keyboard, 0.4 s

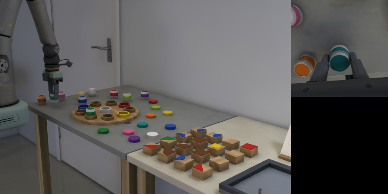R -437 465 1738, 0 100 0, 66 0 -75, 39. Camera 522, 0 26 97, 100 0 0

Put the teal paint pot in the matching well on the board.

> d33 r47 s32 x10
